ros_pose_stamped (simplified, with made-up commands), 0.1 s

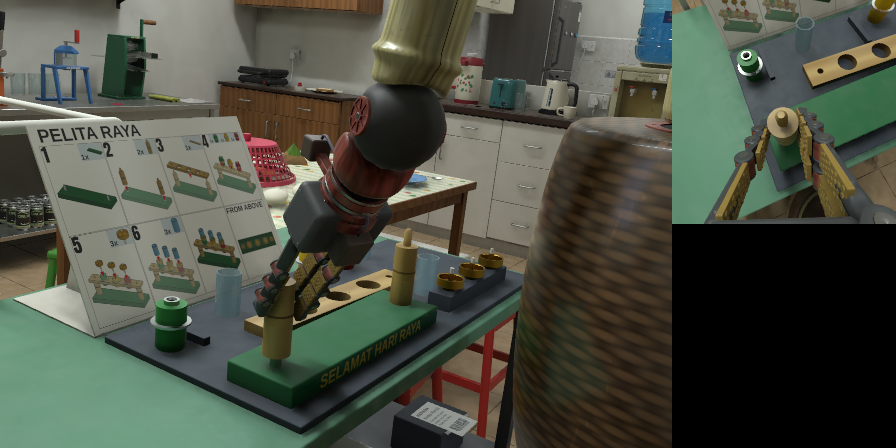R 444 135 124, 58 -14 -80, -25 -97 -1, 32. Camera -76 680 410, 62 -75 -25, -75 -65 9
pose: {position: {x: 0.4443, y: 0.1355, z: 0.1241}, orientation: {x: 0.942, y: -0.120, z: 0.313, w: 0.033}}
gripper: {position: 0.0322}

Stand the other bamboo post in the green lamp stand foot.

pose: {position: {x: 0.4437, y: 0.1354, z: 0.1190}, orientation: {x: 0.942, y: -0.119, z: 0.313, w: 0.033}}
gripper: {position: 0.0228}
